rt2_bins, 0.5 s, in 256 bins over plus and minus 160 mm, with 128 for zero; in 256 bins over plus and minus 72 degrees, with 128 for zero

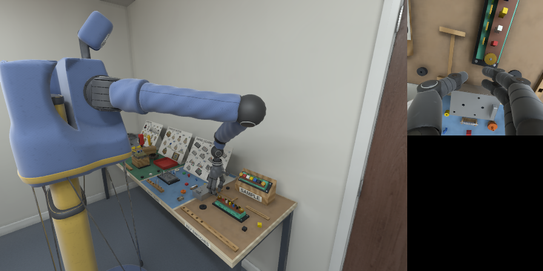R 595 -350 61, 0 0 -100, -99 -15 0, 29, tips 0 -27 176, 15 24 177, -15 25 178. Base. Camera -178 -1102 720, 64 72 -26, 75 -67 -1

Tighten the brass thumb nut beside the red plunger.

0 140 117 128 128 128 128 205 128 128 128 128 128 128 128 128 128 128 128 128
